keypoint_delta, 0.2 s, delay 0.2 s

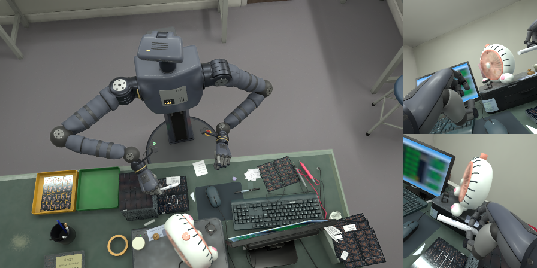R -224 1553 473, 41 89 -17, 29 -30 -91, 2, tips 18 34 106, 19 57 108, 6 45 63, -10 43 56, -22 42 51. L 23 1616 593, -22 49 -84, -17 83 53, 12, tips 17 -28 107, 18 -66 108, 6 -43 74, -10 -41 66, -21 -39 59. Base. Camera 2531, -3 90 44, 100 3 0

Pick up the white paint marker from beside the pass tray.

R588535535503498488501500496t501507497i501493496m500500501r500500500l501500500 L500500500499505503500497498t500500500i500501500m500500500r500500500l500500499
